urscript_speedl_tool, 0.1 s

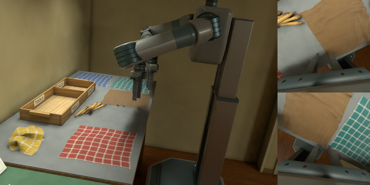R 125 543 1652, 0 100 0, -20 0 98, 39. L 42 534 1410, 1 100 0, 45 0 89, 39. Base. Camera 604, 3 34 94, 99 -10 0

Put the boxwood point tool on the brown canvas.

speedl(in_tool([0.001, 0.023, -0.020, 0.00, 0.00, -0.67]), a=5) # right
rq_move(177) # right
speedl(in_tool([0.067, -0.119, -0.038, -0.01, 0.03, 0.69]), a=5) # left
rq_move(177) # left
set_base([0.000, 0.000, 0.00])
